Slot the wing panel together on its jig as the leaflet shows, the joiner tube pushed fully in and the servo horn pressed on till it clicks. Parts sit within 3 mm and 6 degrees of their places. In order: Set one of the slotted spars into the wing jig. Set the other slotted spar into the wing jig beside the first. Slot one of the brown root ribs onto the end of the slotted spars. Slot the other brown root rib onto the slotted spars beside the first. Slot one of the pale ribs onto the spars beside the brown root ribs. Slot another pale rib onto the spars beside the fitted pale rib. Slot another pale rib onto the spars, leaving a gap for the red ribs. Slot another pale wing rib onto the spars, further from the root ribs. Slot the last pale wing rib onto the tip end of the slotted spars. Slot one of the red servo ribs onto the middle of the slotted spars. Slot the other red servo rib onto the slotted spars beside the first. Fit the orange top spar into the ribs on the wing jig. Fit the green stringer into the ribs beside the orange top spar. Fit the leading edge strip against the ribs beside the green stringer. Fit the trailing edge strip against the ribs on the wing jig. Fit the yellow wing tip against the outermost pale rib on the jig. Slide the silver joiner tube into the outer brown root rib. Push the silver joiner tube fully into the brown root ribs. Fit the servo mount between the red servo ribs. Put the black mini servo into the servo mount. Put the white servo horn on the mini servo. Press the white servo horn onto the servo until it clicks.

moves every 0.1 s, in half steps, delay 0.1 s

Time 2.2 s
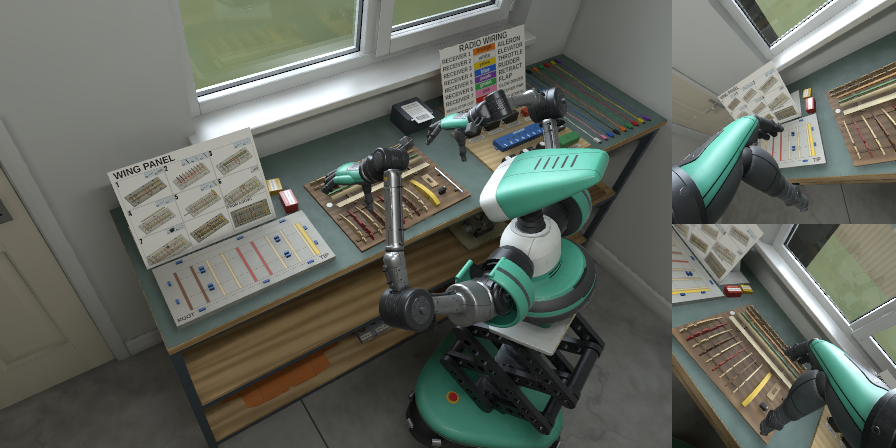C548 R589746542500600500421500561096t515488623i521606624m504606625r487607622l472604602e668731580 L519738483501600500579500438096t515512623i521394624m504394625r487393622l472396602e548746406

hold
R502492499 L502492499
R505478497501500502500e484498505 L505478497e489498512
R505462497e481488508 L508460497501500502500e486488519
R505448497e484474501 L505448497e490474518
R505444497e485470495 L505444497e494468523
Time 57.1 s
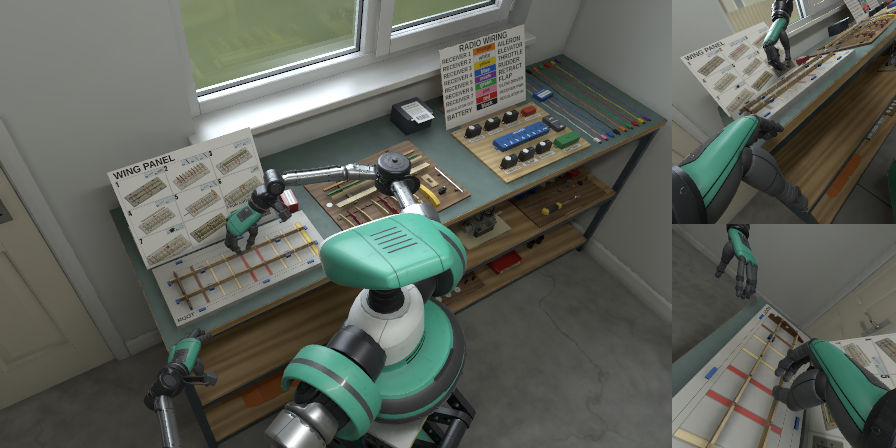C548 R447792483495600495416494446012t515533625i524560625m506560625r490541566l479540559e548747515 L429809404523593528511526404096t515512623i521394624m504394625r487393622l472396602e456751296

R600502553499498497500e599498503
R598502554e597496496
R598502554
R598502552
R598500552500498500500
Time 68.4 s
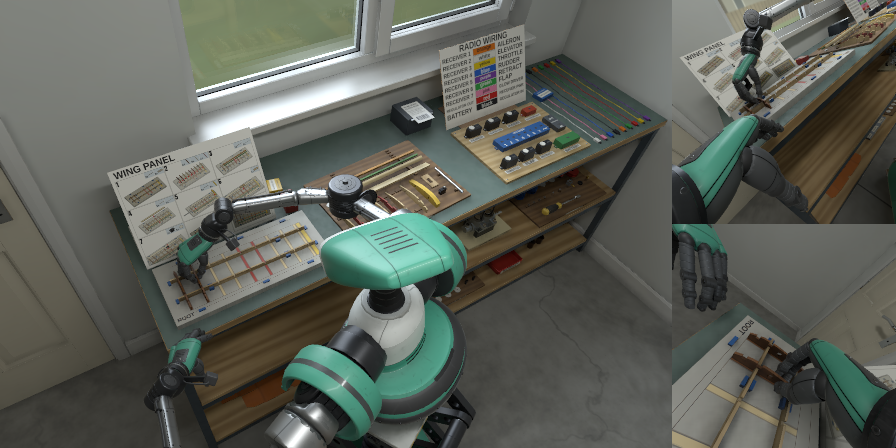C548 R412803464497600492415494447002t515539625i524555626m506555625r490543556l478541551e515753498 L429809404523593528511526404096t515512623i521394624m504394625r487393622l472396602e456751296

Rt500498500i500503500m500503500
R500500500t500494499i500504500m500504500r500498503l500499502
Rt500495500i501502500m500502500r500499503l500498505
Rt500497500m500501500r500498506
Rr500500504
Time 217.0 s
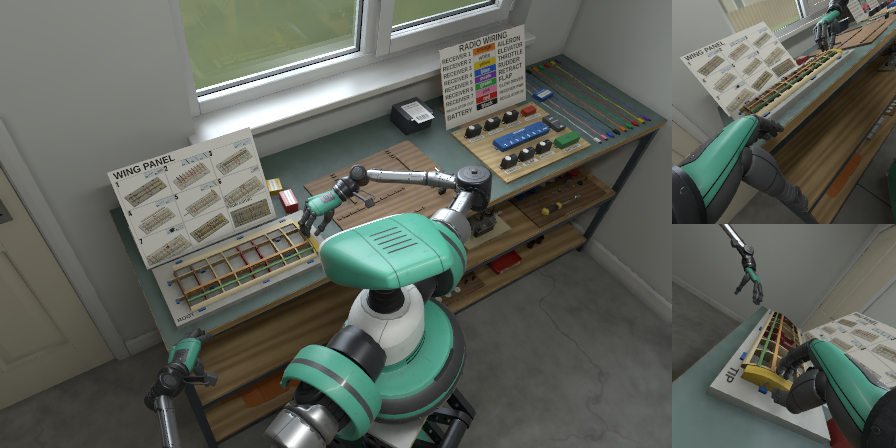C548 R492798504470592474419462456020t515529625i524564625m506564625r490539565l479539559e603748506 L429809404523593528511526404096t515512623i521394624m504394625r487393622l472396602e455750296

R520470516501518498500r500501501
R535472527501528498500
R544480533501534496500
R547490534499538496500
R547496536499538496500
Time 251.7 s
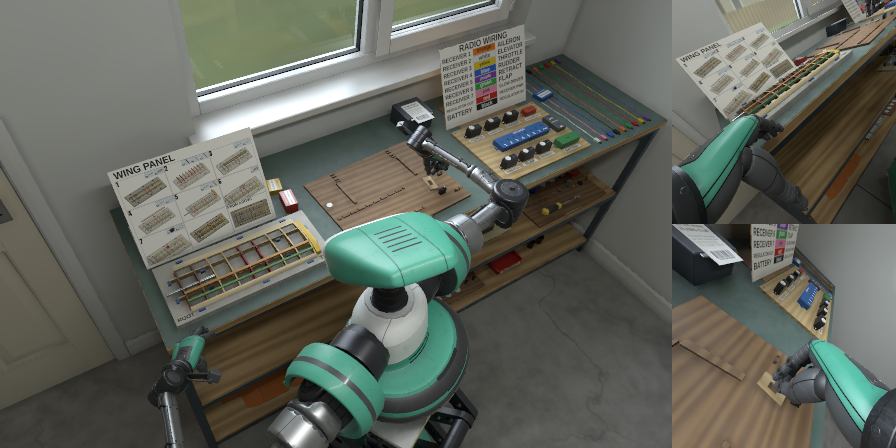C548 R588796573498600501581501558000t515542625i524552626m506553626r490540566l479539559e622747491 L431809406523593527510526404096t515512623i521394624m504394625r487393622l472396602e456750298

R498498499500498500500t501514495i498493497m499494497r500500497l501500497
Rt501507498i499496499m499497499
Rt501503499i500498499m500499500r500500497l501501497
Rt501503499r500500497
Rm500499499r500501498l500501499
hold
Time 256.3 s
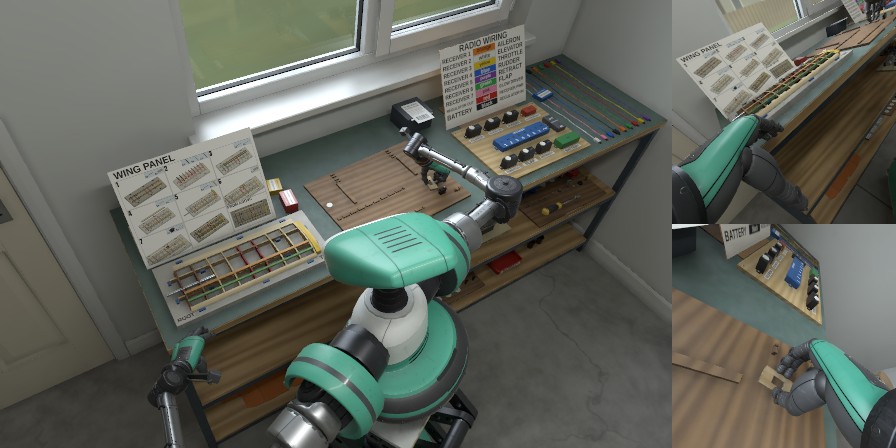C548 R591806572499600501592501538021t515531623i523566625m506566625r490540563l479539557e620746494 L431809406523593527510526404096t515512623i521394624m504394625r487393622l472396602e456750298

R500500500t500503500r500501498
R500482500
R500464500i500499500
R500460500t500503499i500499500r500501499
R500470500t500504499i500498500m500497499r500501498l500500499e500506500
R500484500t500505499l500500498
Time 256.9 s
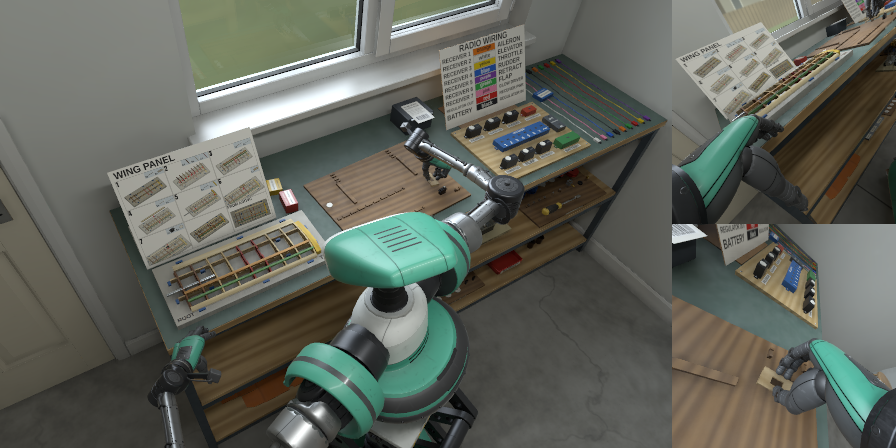C548 R591800572498600501592501538017t515532623i523563624m506564624r490541561l479540555e620746494 L431809406523593527510526404096t515512623i521394624m504394625r487393622l472396602e456750298

Rt501506499i500498500m500496499r500501498
Rt501507498m500495499r499501498l500501498
Rt501508497i499498499m500495498r499501498
R497498497r500501498l500501498
R481486489500494500500
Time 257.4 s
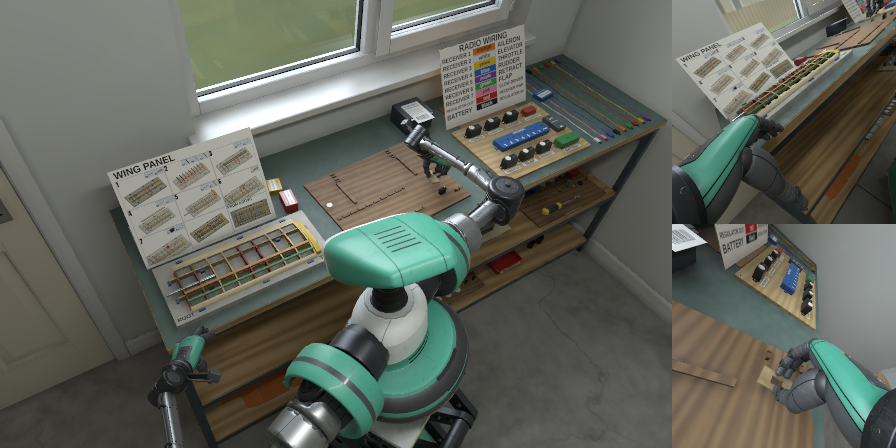C548 R591798572499600501592501538014t516534623i523561624m506565625r490543558l478541553e620746494 L431809406523593527510526404096t515512623i521394624m504394625r487393622l472396602e456750298

R459474477502486501500
R431476461502476501500r500500499
R412488448500470500500
R401496443500466500500
R399498444499466502500e492504510
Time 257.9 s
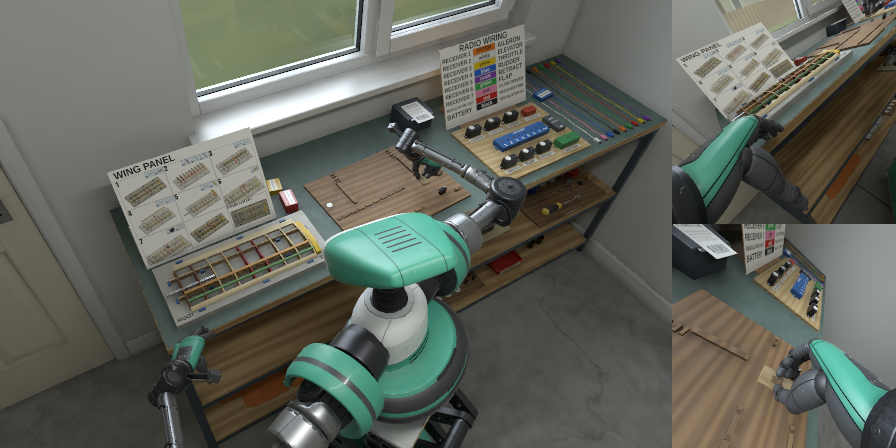C548 R578794564499600501586501552014t516534623i522559623m507566625r490543556l478542551e621746493 L431809406523593527510526404096t515512623i521394624m504394625r487393622l472396602e456750298

R401500444499466502500e487502514
R401500444499466502500e479500523
R401502443500466500500
R399498442500466500500
R400500442499466502500
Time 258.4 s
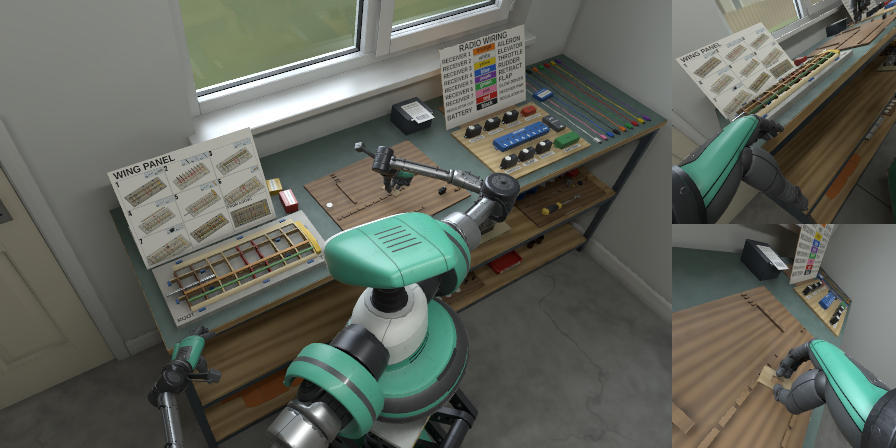C548 R552794548498600502566500575014t516534623i522559623m507566625r490543556l478542551e617746497 L431809406523593527510526404096t515512623i521394624m504394625r487393622l472396602e456750298

R399500444499466502500
R401500444499466502500
R401500443499466502500
R401500443499466502500
R401500443499466502500
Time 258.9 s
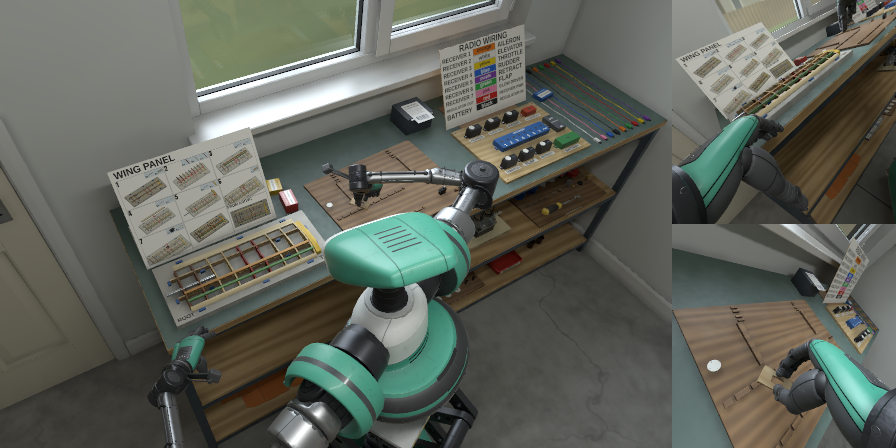C548 R527794532497600501540500592014t516534623i522559623m507566625r490543556l478542551e604744507 L431809406523593527510525404096t515512623i521394624m504394625r487393622l472396602e456750298

R401498444499466502500
R401500443499466502500e421492532
R401500443500466500500e412486529
R401498443501466503500
R401500444501464503500
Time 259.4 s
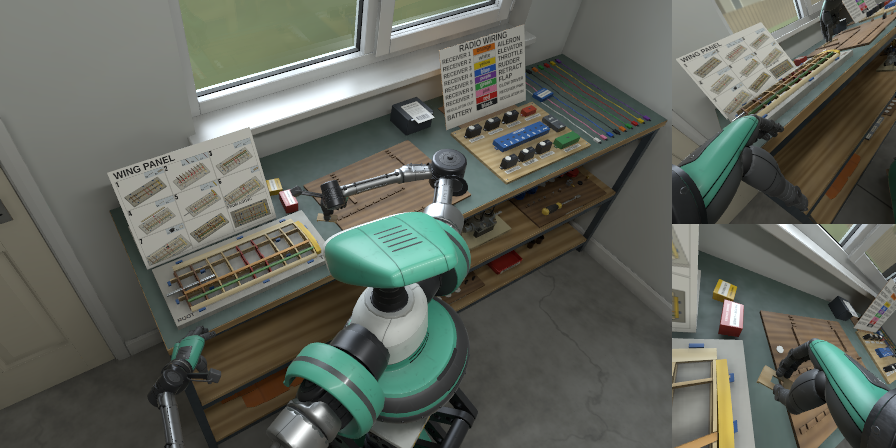C548 R499794515497600500506500600014t516534623i522559623m507566625r490543556l478542551e577742517 L431809406523593527510525404096t515512623i521394624m504394625r487393622l472396602e456751298

R401498444499464502500
R403498443499466502500
R403500443499466502500e412492497
R401500443499466502500e412492491
R401498444501466503500e419494489
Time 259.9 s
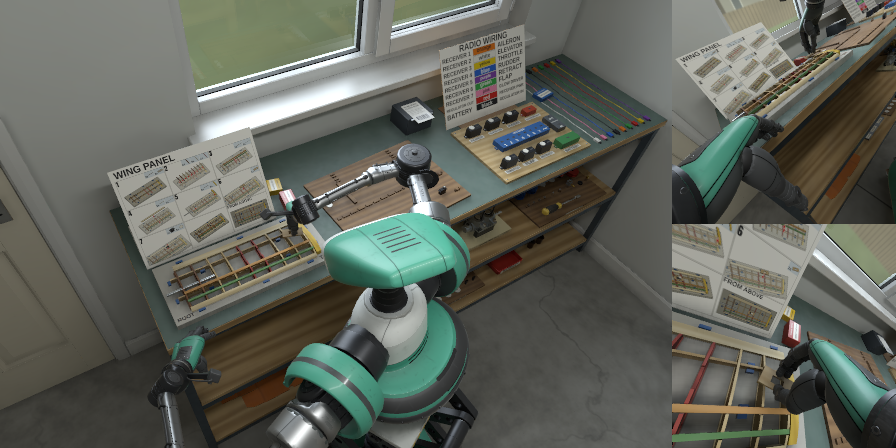C548 R476794501496600499478500598014t516534623i522559623m507566625r490543556l478542551e559741517 L431809406523593527510525404096t515512623i521394624m504394625r487393622l472396602e456750298

R406500446501468503500e421500483
R413502451499470502500e430500482
R433500462499476502500
R458504475499484502500
R477502488501492503500
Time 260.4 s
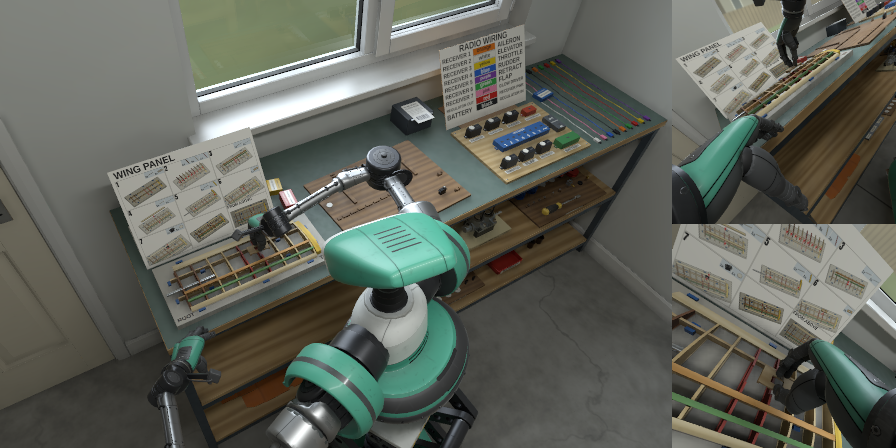C548 R452795486496600498451500587014t516534623i522559623m507566625r490543556l478542551e538740512 L431809406523593527510525404096t515512623i521394624m504394625r487393622l472396602e456750298

R489502494499496502500
R496502499499498502500
hold
hold
hold
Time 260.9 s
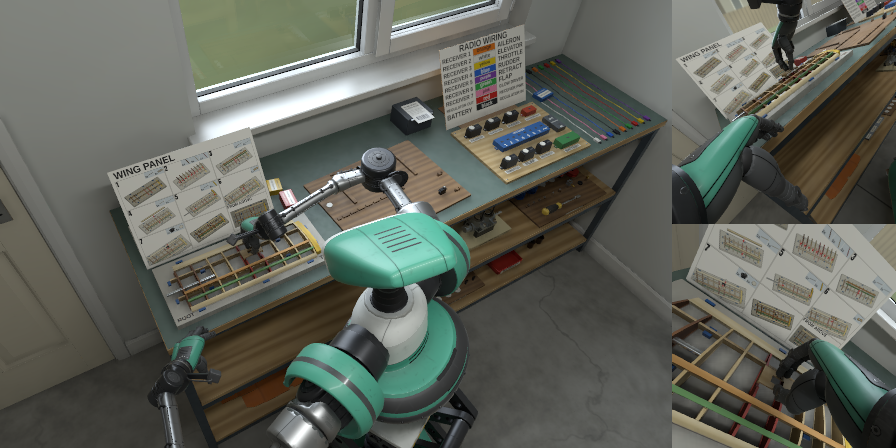C548 R450795484495600498449499586014t516534623i522559623m507566625r490543556l478542551e537740511 L431809406523593527510526404096t515512623i521394624m504394625r487393622l472396602e456750298

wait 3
R501506498504500501500
R503510497507500505500
R503512499507500505500
R502510501
R501506498
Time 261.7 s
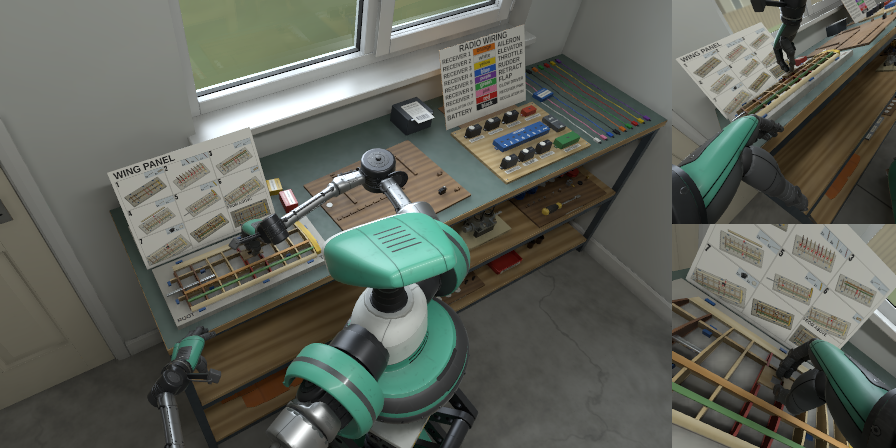C548 R450797484493600501449495586014t516534623i522559623m507566625r490543556l478542551e537741511 L431809406523593527510526404096t515512623i521394624m504394625r487393622l472396602e456750298

R501504496
R501504496
R503506499
R500506500
R500508500
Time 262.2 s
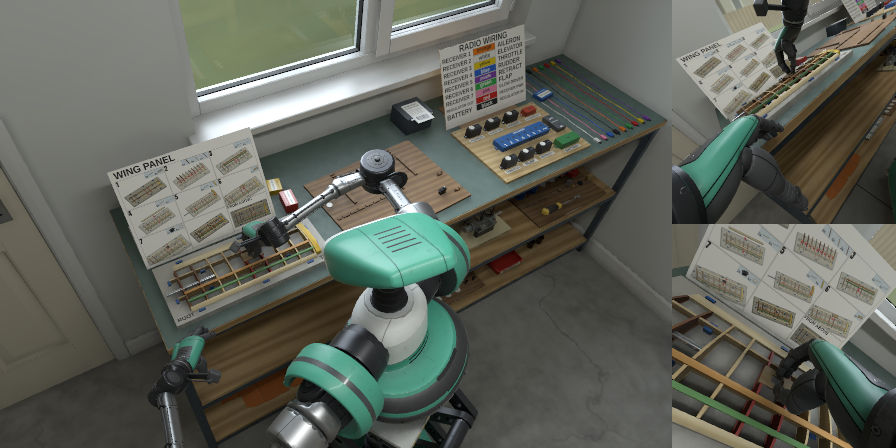C548 R450799484492600502449495586014t516534623i522559623m507566625r490543556l478542551e536742511 L431809406523593527510526404096t515512623i521394624m504394625r487393622l472396602e456750298

hold
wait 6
Rt500505499i500501501
Rt500499500i501505501m500498499r500499504l501499503
Rt499492502i501509502m500502500r500497508l501498507
Rt499490501i501509501m500504500r500499506l500498505
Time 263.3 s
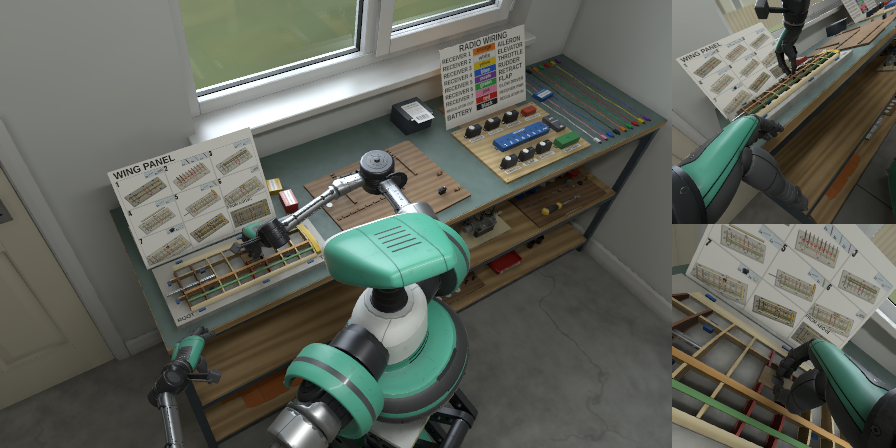C548 R450800484492600502449495586015t516534623i523561624m507566625r490543557l478541552e536742511 L431809406523593527510526404096t515512623i521394624m504394625r487393622l472396602e456750298

Rt499489502r500499503
Rt500493501r500500502l500500502
Rt500498500
Rt500498500r500500502
Rr500500502l500500501
hold
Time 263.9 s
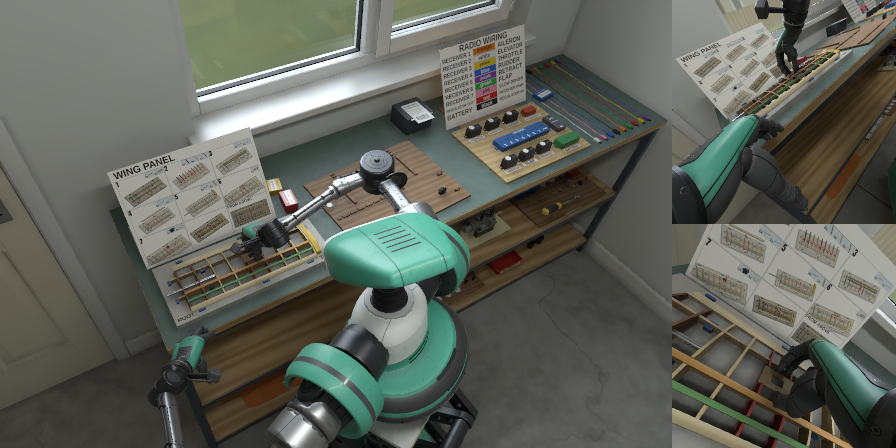C548 R450800484492600502449495586031t515525624i524570625m507570625r490541565l478540559e536742511 L431809406523593527510526404096t515512623i521394624m504394625r487393622l472396602e456750298

hold
Rl501500501
hold
R500498500t501497500
R500492500t501497501
R500484500
R509474505
R524466517t499500500
R547468535t500502499e557480518
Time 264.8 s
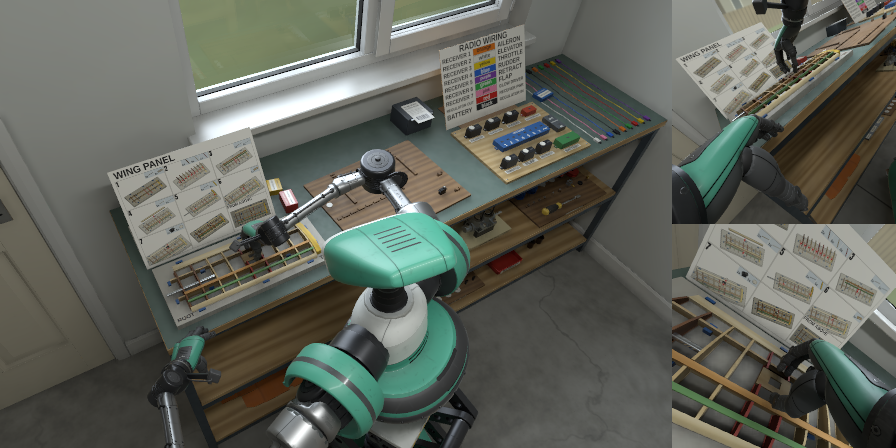C548 R451797484492600502449495586033t516522625i524570625m507570625r490541566l479539560e537741512 L431809406523593527510526404096t515512623i521394624m504394625r487393622l472396602e456750298

R570478554501500498500
R583488565
R588496569501498498500
R588500569
R586500568
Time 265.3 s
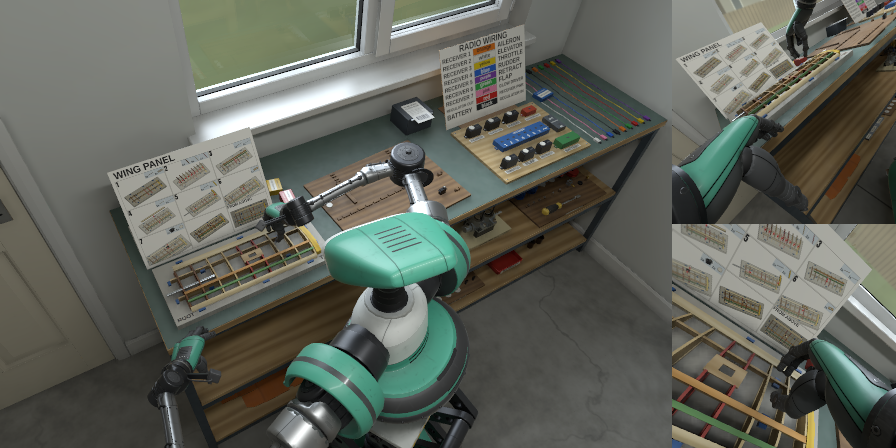C548 R470792500493600502448494585031t515524624i524570625m507570625r490541566l479539560e566741517 L431809406523593527510526404096t515512623i521394624m504394625r487393622l472396602e456750298

R587500566
R590498565501498498500
R592498564t500501500m500499500
R593500562t500505499i500498500m500497499r500500499l500500499
R594500558t500501500i500501500m500499500r500499500l500499500
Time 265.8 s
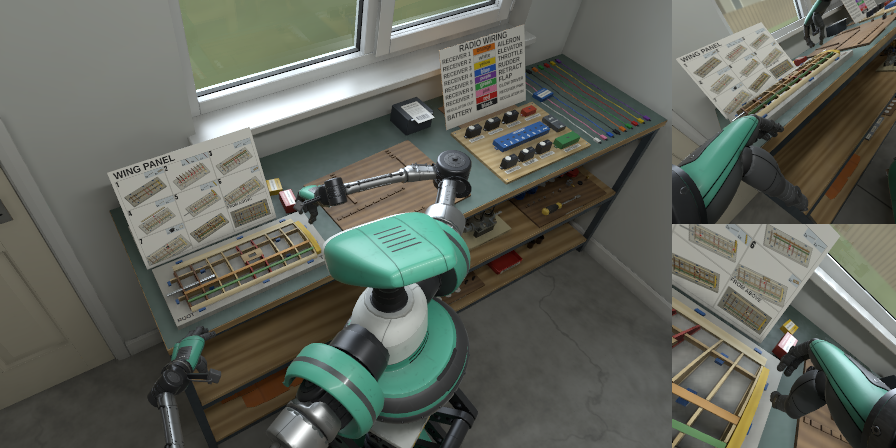C548 R490792517494600502447495585031t515524624i524570625m507570625r490541566l479539560e591743513 L431809406523593527510526404096t515512623i521394624m504394625r487393622l472396602e456750298

R595500554t500505499i500498500m500498499r500500499l500500499
R598498553503498499500t500499500i500501500m500501500r500500501l500500501e591516432
R599498549t500503500i500498500m500498500r500500499l500500499e582520427
R601500545t500497501i500501501m500501501r500500501l500500501e574520422
R603498544t500502500i500498500m500499500r500500499l500500499e566514419
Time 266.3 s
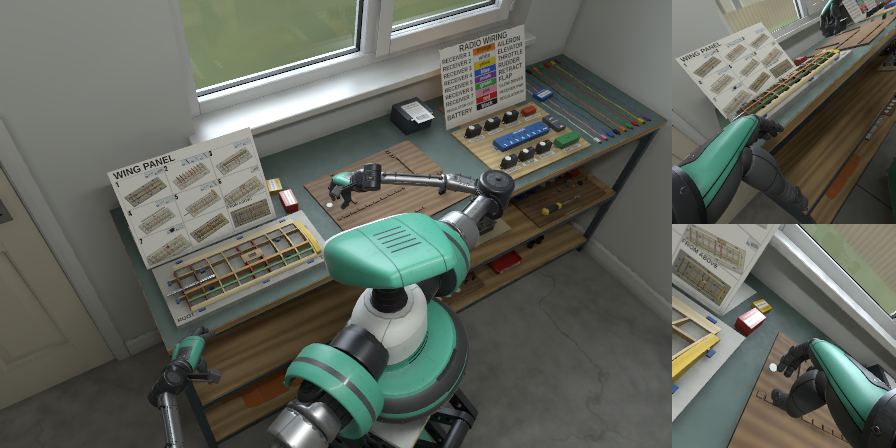C548 R515792532494600503446494584027t515527623i524569625m507568625r490540566l479539559e617747497 L431809406523593527510525404096t515512623i521394624m504394625r487393622l472396602e456750298

R605502540501500498500t499498500i500499500m500500501r500500501l500500501
R603498538t500499500
R605500534501498498500t500501500m500499500e541504425
R607500533t500506500i500497500m500497499r500500498l500500499e533510429
R608498531t500499500i500500501m500499499r499500500l501500500e524512436
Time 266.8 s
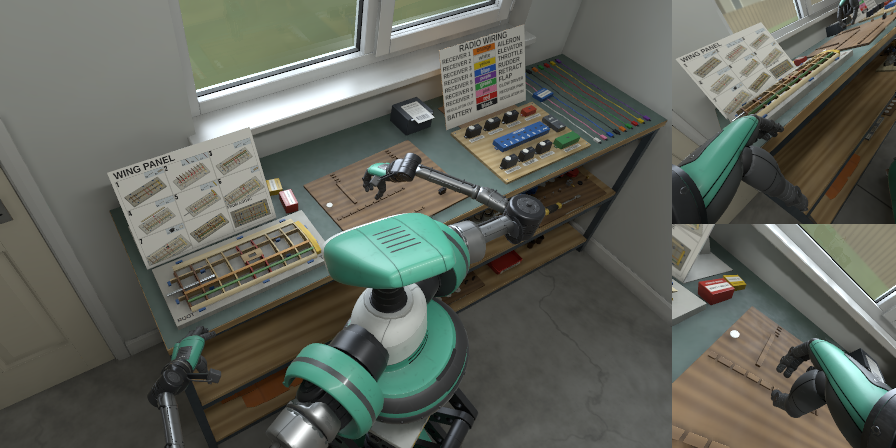C548 R544792544494600503445494583026t515527624i524568625m507567625r490540566l479539560e633749474 L431809406523593527510526404096t515512623i521394624m504394625r487393622l472396602e456750298

R608500531t500503499i500498499m500497499r500500499l500500499
R606500530501498498500t500498501i500499500m500500501r500500501l500500501
R606500530i500499500m500500501
R606500530t500498501i500501501e507512468
R608500531t500501500i500499500e504516476
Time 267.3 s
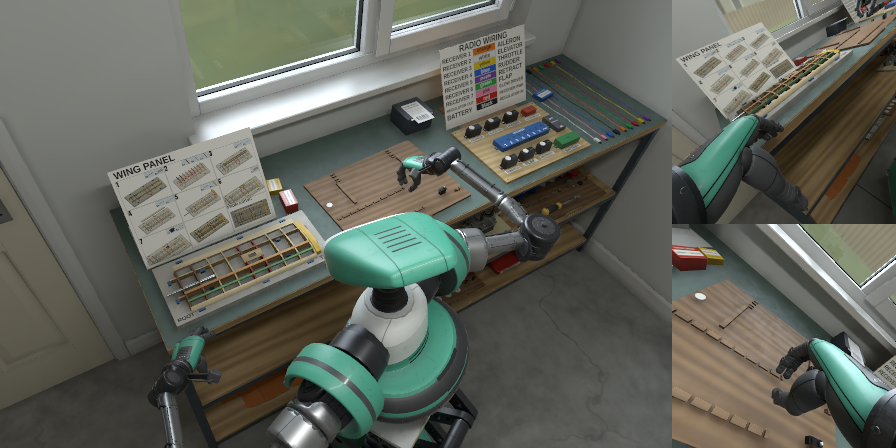C548 R569792552494600503444494583023t515528624i524566625m507565625r490540566l478539560e637750463 L431809406523593527510526404096t515512623i521394624m504394625r487393622l472396602e456750298

R604502530501500498500m500499500e501518485
R600504528l500500499
R581508524501498498500
R555510517
R530512510
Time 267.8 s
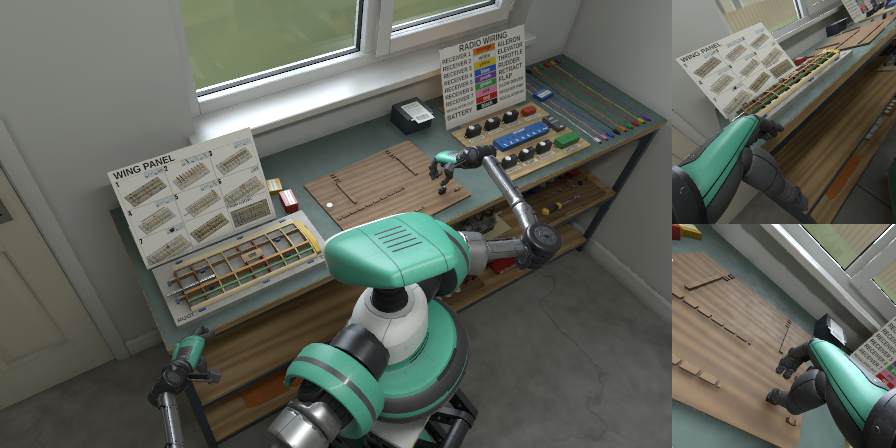C548 R595793560495600504444494582021t515529624i524565625m507565626r490540566l478539560e637754460 L431809406523593527510526404096t515512623i521394624m504394625r487393622l472396602e456750298

R515510505
R506506502
hold
hold
R500500500
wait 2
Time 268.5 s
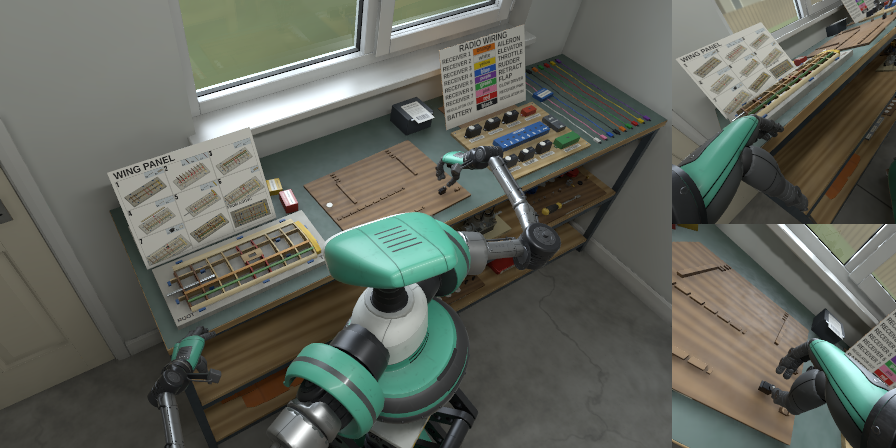C548 R599795562495600504443494582021t515529624i524565625m507565626r490540566l478539559e637755460 L431809406523593527510526404096t515512623i521394624m504394625r487393622l472396602e456750298

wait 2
R499514497
R499528496500502500500
R499534497
R500534500
R500526500
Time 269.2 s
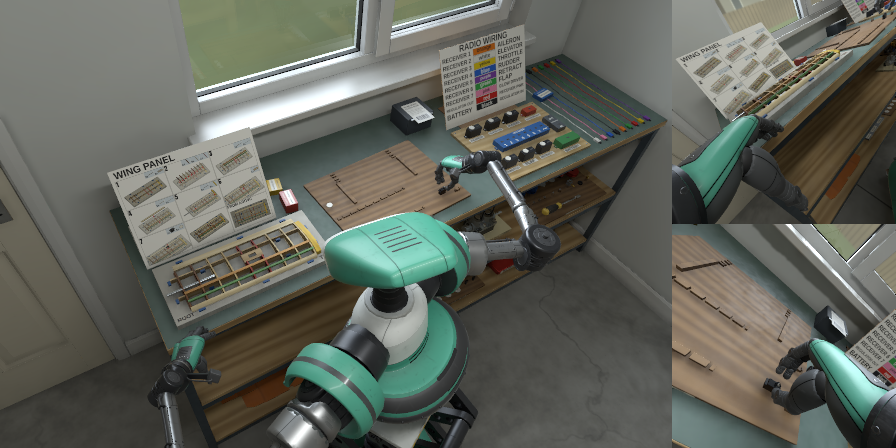C548 R599801562495600504444494583021t515529624i524565625m507565626r490540566l478539559e637756460 L431809406523593527510526404096t515512623i521394624m504394625r487393622l472396602e456750298

R501518498
R501508498
hold
R500500500
Rt500505500i500495500m500494500
hold
